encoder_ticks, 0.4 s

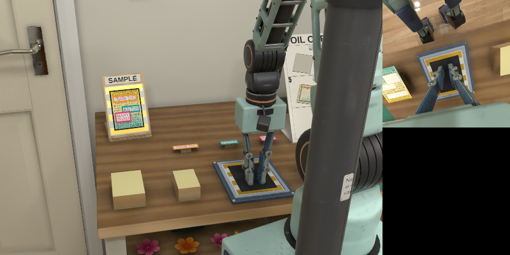R joints -1 8 -11 140 3 32 1, 323 -50 831, 0 0 -100, 23 97 0, 16. Torso joints 263. Camera -383 443 1355, 82 -38 -43, -43 -90 0
2035,2141,1921,3642,2079,2412,2063,16,263

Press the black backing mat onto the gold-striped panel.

2036,2151,1921,3612,2079,2434,2063,16,263
